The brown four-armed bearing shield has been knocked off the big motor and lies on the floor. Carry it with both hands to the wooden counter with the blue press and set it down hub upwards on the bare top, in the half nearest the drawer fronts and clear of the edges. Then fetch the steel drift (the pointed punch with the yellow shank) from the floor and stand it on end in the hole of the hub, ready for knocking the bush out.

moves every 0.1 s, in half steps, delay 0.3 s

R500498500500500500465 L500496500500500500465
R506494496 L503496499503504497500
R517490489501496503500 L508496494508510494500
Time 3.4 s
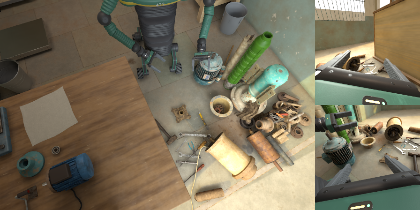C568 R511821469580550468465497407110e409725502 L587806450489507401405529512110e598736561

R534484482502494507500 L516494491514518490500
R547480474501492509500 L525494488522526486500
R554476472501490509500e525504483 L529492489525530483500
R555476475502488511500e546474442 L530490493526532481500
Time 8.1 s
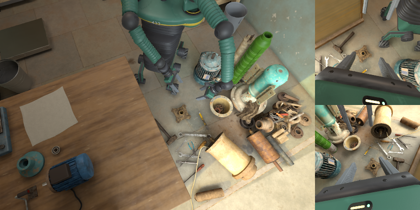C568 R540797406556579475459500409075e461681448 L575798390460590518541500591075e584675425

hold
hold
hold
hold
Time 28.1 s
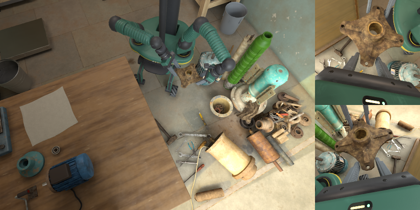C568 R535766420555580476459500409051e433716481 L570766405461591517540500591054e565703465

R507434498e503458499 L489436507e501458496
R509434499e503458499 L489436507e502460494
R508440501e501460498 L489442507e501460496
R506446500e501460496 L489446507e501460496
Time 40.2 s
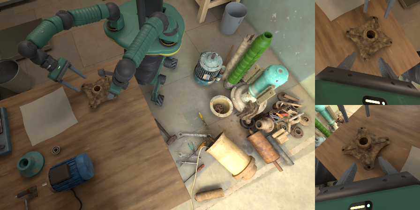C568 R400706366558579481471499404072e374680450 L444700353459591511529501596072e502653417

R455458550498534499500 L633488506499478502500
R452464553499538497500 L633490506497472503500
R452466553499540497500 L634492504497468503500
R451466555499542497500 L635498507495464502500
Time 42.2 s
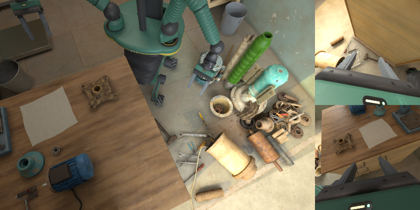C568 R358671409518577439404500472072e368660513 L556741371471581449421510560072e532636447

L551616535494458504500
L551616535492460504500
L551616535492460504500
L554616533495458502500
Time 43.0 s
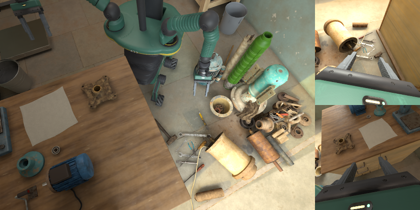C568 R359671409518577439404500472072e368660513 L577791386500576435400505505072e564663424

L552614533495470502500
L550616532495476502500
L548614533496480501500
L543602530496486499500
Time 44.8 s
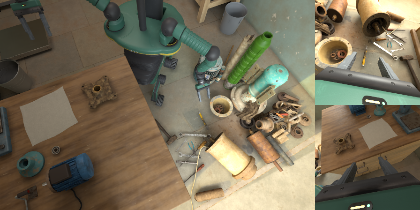C568 R359671409518577439404500472072e368660513 L602852405526573436407500463072e586727430

R499510502e501512503 L500508500e501510503
R499522502e501524503 L500522500e501524503
R499534502e499536502 L500534500e500536500
R499544502e499542504 L500544500e499546502
R499548502e498546506 L499548502e499550502
R501542503e499544504 L499542502e500544500
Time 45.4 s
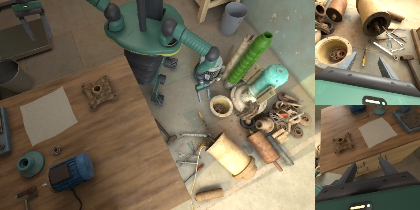C568 R358673410518577439404500472072e368662514 L602855405526573436407500463072e586729430

R501538503e499542502 L500538500e500540500
R499538502e500542500 L500538500e500540500
R499540502e500542500 L500540500e500542500
R500538500e502540501 L500536500e500540500
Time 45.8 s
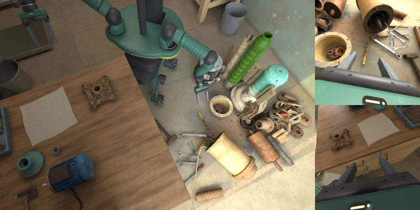C568 R358683409518577439404500472072e368671515 L602864405525573436407500463072e586739430

R500538500e502540501 L500538500e500540500
R499536502e500540500 L500536500e501538498
R499536502e500542500 L500536500e500540500
R499536502e500542500 L502536501e500538500
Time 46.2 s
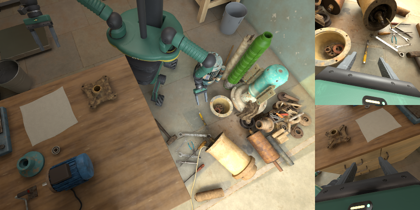C568 R358692409518577439404500472072e368680515 L602873405526573436407500463072e586748430

R501540503e499542502 L499540502e500542500
R501538503e501540503 L499538502e500540500
R499536502e502540501 L500534500e500538500
R499536502e501540498 L500534500e501538498
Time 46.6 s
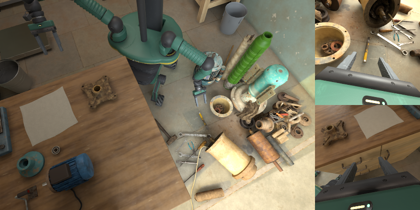C568 R358700409518577439404500472072e368688514 L602882405526573436407500463072e586756430

R500532500e501540496 L500532500e501536498
R500522500e504532495 L500524500e501526498
R499510502e503518497 L500510500
Re500506500
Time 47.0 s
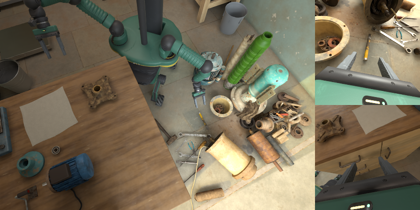C568 R358709410518577439404500472072e368697515 L602890405526572436407500463072e586764430

hold
hold
hold
hold
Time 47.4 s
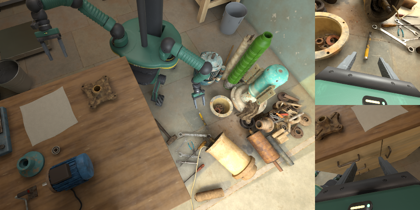C568 R358712410518577439404500472072e368701514 L602893405526573436407500463072e586768430

L507510486500500500483
L513522469500498500500
L518532453
L523538446500498500500
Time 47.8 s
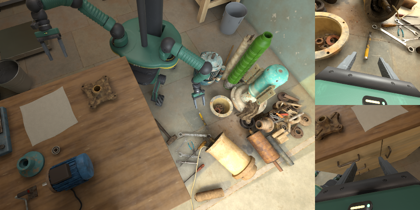C568 R358712410518577439404500472072e368701514 L602893405526573436407500463071e586768430

L525542441500498500500
L526544443500496500500
L522546448
L519548456
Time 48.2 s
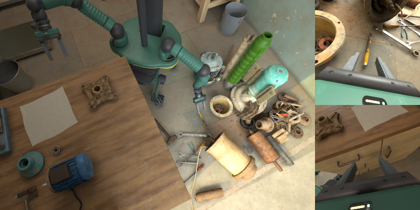C568 R358712410518577439404500472072e368701514 L607901394526572436408500462055e583773428

L514544467
L510538478
L505530485
L504526489
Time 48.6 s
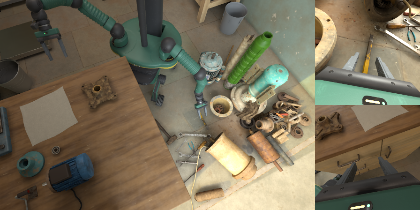C568 R358712410518577439404500472072e368701514 L611912384527573437408499461055e579784429

L504514495
hold
hold
L498498499
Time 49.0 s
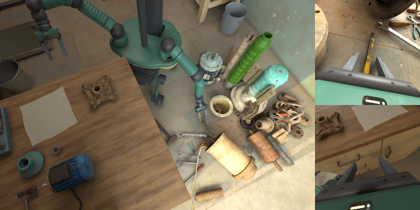C568 R358712410518577439404500472072e368701514 L612918381527573437408499460055e575793431

hold
L500498500498500499460
L500498500498500499460
L500498500500500500460
L498498499500500500461
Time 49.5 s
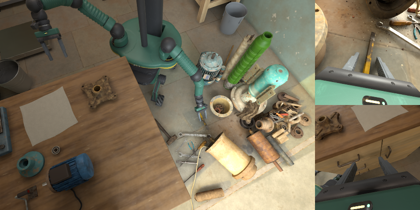C568 R358712410518577439404500472072e368701514 L613919381527573437408500460055e574794431

hold
L500498500500500500500
L500486500
L500468500
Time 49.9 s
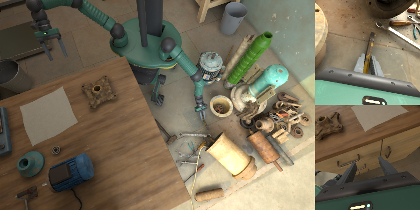C568 R358712410518577439404500472072e368701514 L613919381527572436408500460019e574794431

L501440496
L501416498
L496392499e528392463
L490374499
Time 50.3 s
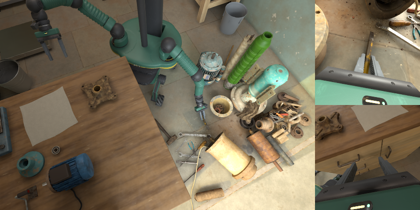C568 R359712409518577439404500472072e368701514 L612916381527573437408500460018e575791430

L480364495
L472362495
L461364495501498504500
L453368496503492510500
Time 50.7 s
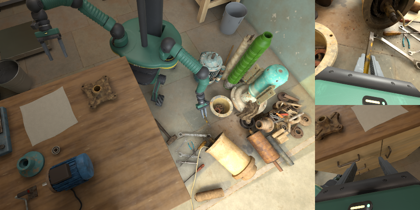C568 R359712409518577439404500472072e368701514 L611896381528573437408500460018e581769423

L442374495507488517500
L434378494511484523500
L429382497513478530500
L427384498515472535500e432364531
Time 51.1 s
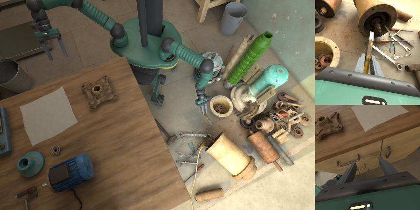C568 R359712409518577439404500472072e368701514 L603869380527575439410498457018e579740418

L423386497519470538500e427372545
L420386498520470541500e447388575
L426390500519470538500
R501496503 L441398501516472533500
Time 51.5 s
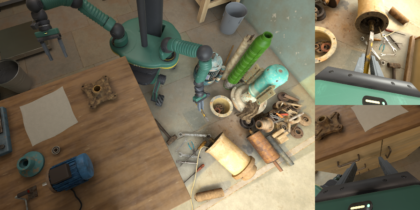C568 R358712409518577439404500472072e368701514 L589846380519585451419485443018e567710421

L446402498513474530500
L437396497514474532500e527486598
L425388497515472537500e529496588
L424380495514470539500e531506576
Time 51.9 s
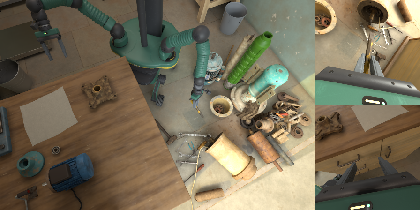C568 R358712409518577439404500472072e368701514 L573824380504594466439476425018e562692440

L421378496514470539500e533516562
L421378496514470539500e538528549
L422378494515472537500e543536536
L422376494513472536500e547544523
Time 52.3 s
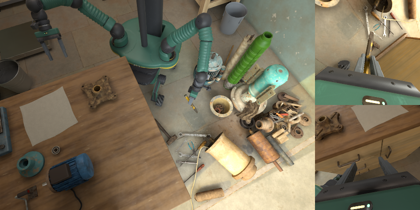C568 R358712409518577439404500472072e368701514 L559803379487596476462473412018e566690458

L422376494513472536500e549548513
L422376494513472536500e547550499
L422376494513474536500e543552485
L422374494511476536500e540552476
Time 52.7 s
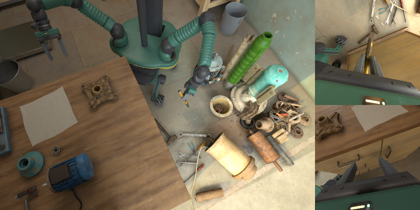C568 R358712409518577439404500472072e368701513 L542778378467593481487476404018e573696466

L422374492509476535500e535552466
L424374493510476533500e526546454
L424376493510478531500e517540445
L424378495507482528500e500516445
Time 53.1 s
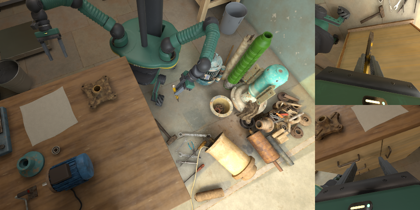C568 R358712409518577439404500472072e368701514 L526753376449584482511485402018e582705464

L426380493505486523500
L432388495503490516500
L442402497501494509500
L454426497500498506500
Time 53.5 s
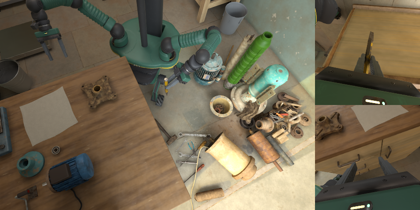C568 R359712409518577439404500472072e368701514 L510728374436573478528496404018e585712453

L468446500
L485470501
L496486501
hold
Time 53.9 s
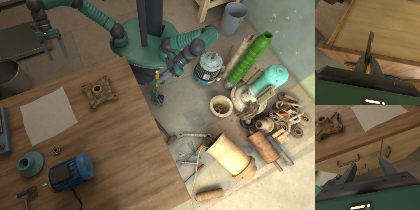C568 R358712409518577439404500472072e368701514 L498709373431569476533500406018e577703448

hold
hold
hold
L501496503
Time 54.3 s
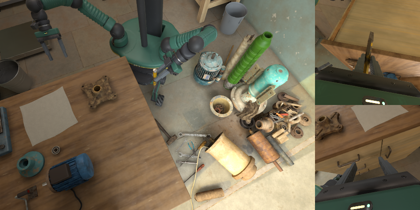C568 R358712409518577439404500472072e368701514 L495705373431568476533500406018e575701446

L502496505
L502496505
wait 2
R499494502 L501492503
R501482503e499486502 L501482503e500486500
R501466503e501468503 L499464502e500468500
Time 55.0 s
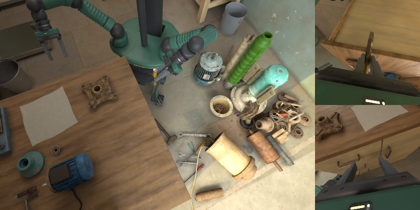C568 R358712409518577439404500472072e368701514 L496706373431568476533500406018e575701447

R501452503e502456501 L501450503e498456499
R499442502e502454494 L501440503e494452498
R500444500e502454494 L501444503e497454497
R501452503e500456500 L499450502e499456497
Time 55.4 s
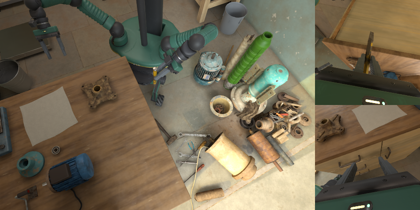C568 R358707410518577439404500472072e368698514 L496701373431568476533500406018e575698447

R501458503e499458504 L501454503e500458500
R499456502e499458502 L501454503e500456500
R499458502e499458504 L501456503e502458501
R501468503e497464508 L499468502e506464502
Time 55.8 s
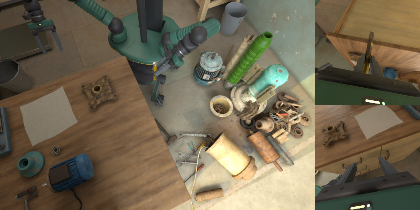C568 R358697409518577439404500472072e369688513 L496691373431568476533500406018e574688446

Le506482502
hold
hold
hold
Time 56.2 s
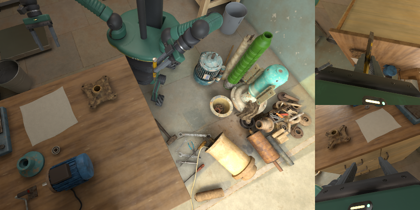C568 R358690410518577439404500472072e368679513 L495684373431568476533500406018e575680447

hold
L499492502
L482488498
L460484494
L434478490
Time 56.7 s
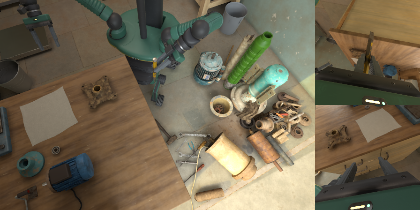C568 R358690409518577439404500472072e368679514 L495684373431568476533500406018e575679447

L413472487
L398468484499498502500
L388466482
L382464480e422476445
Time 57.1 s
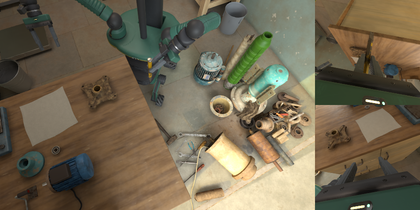C568 R358690409518577439404500472072e368679514 L488682372431568476533501406018e571676443

L382462480e412482442
L383464478e403482451
L383464478e395482460
L382464480e389490460
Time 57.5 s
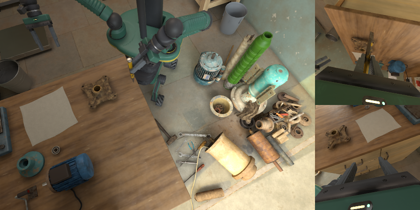C568 R358690410518577439404500472072e368679514 L465676367431568476533501406018e556669434

L386468482
L398488484
L414508485
L448524491
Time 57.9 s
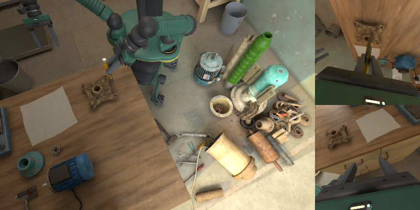C568 R358690409518577439404500472072e368679514 L440670362431568477533501406018e534666424

L479528495
L499518497
hold
L503498503
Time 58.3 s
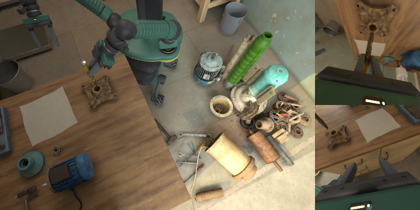C568 R358690409518577439404500472072e368679514 L422671359431568476533501406018e518668419

hold
hold
L504496501
L506502502
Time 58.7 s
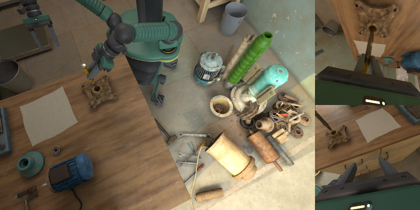C568 R358690410518577439404500472072e368679514 L421674359431568476534501406018e520668418

L506506502
L506506502
L504506501
L503506503
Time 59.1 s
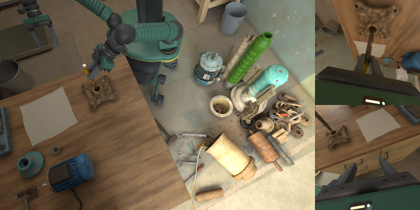C568 R358690410518577439404500472072e368679514 L421675359431568476534501406018e520668418

L503506503
L506506502
L504508501
L504508501
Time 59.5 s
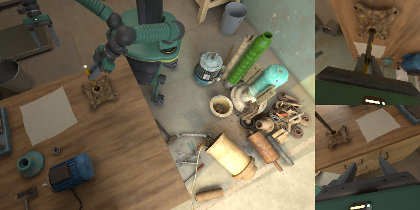C568 R358690410518577439404500472072e368679514 L421678359431568476534501406018e522668418

L504506501
L506506502
L503506503
L503506503
